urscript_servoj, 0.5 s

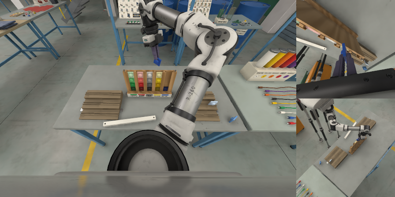R joints 39 116 -95 75 -68 109 -15, 780 -49 315, -20 -23 -95, 76 -65 0, 7. Torso joints 663. Base. Head 0 54. Camera 243 0 645, 58 0 -81, 0 -100 0
servoj([0.6882, 2.0228, -1.6534, 1.3149, -1.1909, 1.9093, -0.2592])
rq_move(239)
set_torso([0.663])
set_base([0.000, 0.000, 0.0000])
set_head([0.0010, 0.9504])

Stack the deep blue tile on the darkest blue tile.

servoj([0.7675, 2.0522, -1.6413, 1.4560, -1.3096, 1.9069, -0.5958])
rq_move(255)
set_base([0.000, 0.000, -0.0002])
